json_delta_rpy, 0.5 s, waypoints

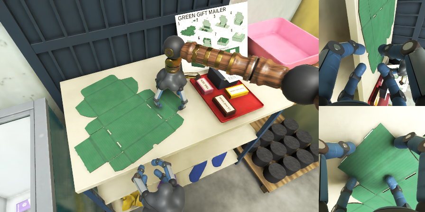R 842 -203 839, 0 1 -100, -15 99 1, 99, tips 0 -57 177, 71 1 179, 0 62 178, -69 1 179. L 569 64 891, 90 -13 -41, 39 66 64, 44, tips 0 32 179, 32 0 179, 0 -32 179, -32 0 179. Base. Camera 362 152 1530, 53 -32 -78, -53 -85 0

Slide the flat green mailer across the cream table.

{"right": {"position": {"x": -21.0, "y": -1.5, "z": -1.3}, "rotation": {"roll": -0.8, "pitch": 0.2, "yaw": -2.5}, "grip": 0.49, "thumb": {"thumb_x": 0.0, "thumb_y": -0.6, "thumb_z": 0.2}, "index": {"index_x": -14.1, "index_y": -0.4, "index_z": -1.6}, "middle": {"middle_x": 0.0, "middle_y": -3.0, "middle_z": 0.0}, "ring": {"ring_x": 13.8, "ring_y": -0.5, "ring_z": -1.9}}, "left": {"position": {"x": 0.5, "y": 0.0, "z": -0.3}, "grip": 0.23, "index": {"index_x": 0.2, "index_y": 0.0, "index_z": -0.2}, "middle": {"middle_x": 0.0, "middle_y": -0.2, "middle_z": -0.2}, "ring": {"ring_x": -0.2, "ring_y": 0.0, "ring_z": -0.2}}}
